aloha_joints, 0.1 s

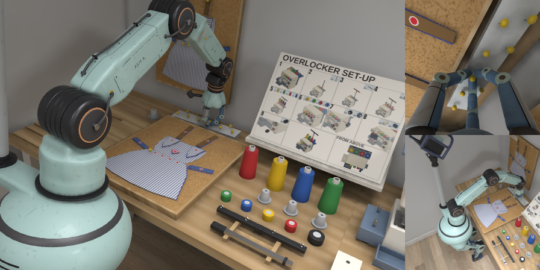R joints 4 48 74 9 45 -8, 613 -15 16, 9 10 -99, 100 -4 9, 6, tips 0 -11 146, 10 6 145, -8 5 145. Torso joints 262. Base. Camera -525 -574 668, 78 40 -49, 50 -86 9
[0.064, 0.835, 1.291, 0.157, 0.787, -0.137, 0.04, 0.000, -0.011, 0.146, 0.010, 0.006, 0.145, -0.008, 0.005, 0.145, 0.262, 0.000, 0.000, 0.000]

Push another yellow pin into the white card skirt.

[0.064, 0.833, 1.291, 0.157, 0.788, -0.137, 0.03, 0.000, -0.009, 0.145, 0.010, 0.005, 0.145, -0.009, 0.005, 0.145, 0.262, 0.000, 0.000, 0.000]
